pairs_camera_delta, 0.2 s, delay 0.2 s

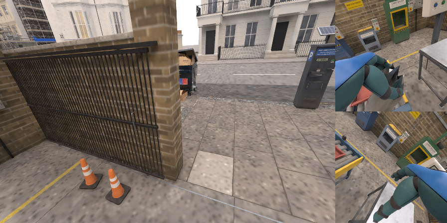R -1491 837 -292, 8 90 43, -91 -11 40, 96, tips 15 -12 123, 21 106 124, 4 106 125. L -1613 1120 -478, 25 62 74, 91 11 -39, 51, tips 16 -14 124, 21 -78 125, 4 -82 125. Base. Camera 1051, -8 -90 -43

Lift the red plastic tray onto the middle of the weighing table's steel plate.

R: position x=+0 y=+0 z=+2 rotation rx=-0.2 ry=+0.0 rz=+0.0 thumb thumb_x=+0 thumb_y=+0 thumb_z=+0 | L: position x=+0 y=-1 z=+1 rotation rx=-0.1 ry=+0.0 rz=+0.0 grip=-15 thumb thumb_x=+1 thumb_y=-16 thumb_z=-2 index index_x=+0 index_y=+10 index_z=-1 middle middle_x=+0 middle_y=+6 middle_z=-1 | base forward=+4 left=+113 turn_left=+0.0
